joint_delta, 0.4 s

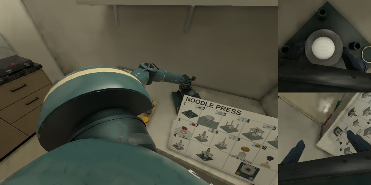R joints 132 27 -115 104 -55 80 -115, 407 -91 361, 0 0 -100, 0 100 0, 110. L joints 66 47 -88 51 -97 38 9, 639 443 44, 50 1 -86, 4 -100 1, 91. Torso joints 473. Base. Head 66 42. Camera 63 77 589, 30 69 -66, 92 -40 0

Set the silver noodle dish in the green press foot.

R500500500499500500500500 L498494502490506502486512 B500500500
